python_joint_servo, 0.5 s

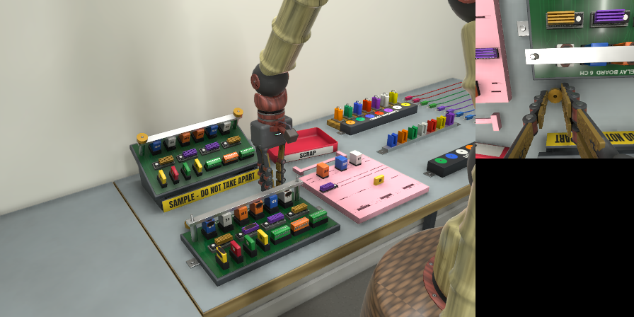R joints 3 21 36 88 0 35 -2, 590 -29 31, -1 0 -100, 2 100 0, 24. Torso joints 258. Base. Camera -160 514 589, 77 -45 -46, -53 -84 -6
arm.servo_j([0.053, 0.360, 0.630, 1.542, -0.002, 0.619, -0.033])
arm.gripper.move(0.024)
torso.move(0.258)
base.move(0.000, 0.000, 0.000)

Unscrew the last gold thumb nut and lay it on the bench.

arm.servo_j([0.053, 0.368, 0.634, 1.539, -0.003, 0.610, -0.023])
arm.gripper.move(0.039)
